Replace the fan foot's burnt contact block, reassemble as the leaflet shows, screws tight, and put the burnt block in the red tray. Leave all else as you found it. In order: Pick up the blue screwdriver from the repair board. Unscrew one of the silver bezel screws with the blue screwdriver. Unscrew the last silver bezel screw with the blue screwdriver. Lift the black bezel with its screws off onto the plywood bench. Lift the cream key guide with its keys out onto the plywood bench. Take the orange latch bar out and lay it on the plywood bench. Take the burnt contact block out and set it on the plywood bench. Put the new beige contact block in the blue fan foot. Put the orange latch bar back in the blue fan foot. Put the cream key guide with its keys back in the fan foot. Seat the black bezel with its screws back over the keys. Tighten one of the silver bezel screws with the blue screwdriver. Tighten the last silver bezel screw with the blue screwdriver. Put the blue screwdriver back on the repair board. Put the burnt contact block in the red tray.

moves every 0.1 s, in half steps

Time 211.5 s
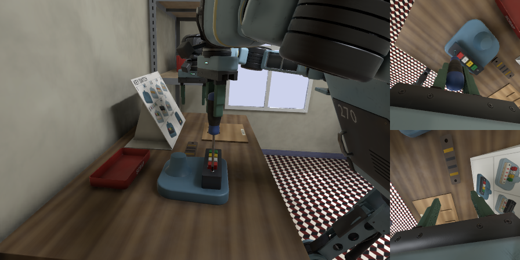C518 R502553478500600500400500509066e566510520 L515540389500600500471500596029e540498317

L498504502502610500500
L498504502502570500500
hold
L500504500
hold
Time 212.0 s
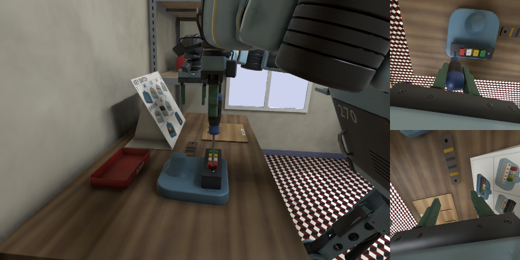C518 R502553478500600500400500509066e566510520 L515540389500600500523500597029e540500318

hold
L498496500
L498490500500494500500
L500488500500452500500e504482498
L502494500500408500500e504482496
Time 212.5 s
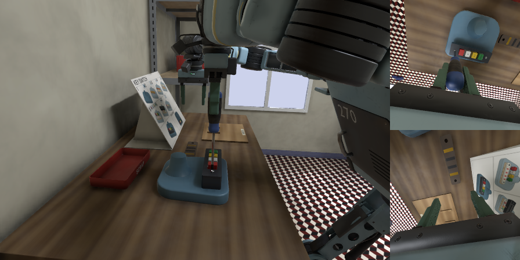C518 R502553478500600500400500509066e566510520 L515538389500600500498500600029e540499318

L500498498500388500500
L500500498500386500500e506484496
L500500498500384500500
L502498498498384498500
L502498500500384498500e504482502
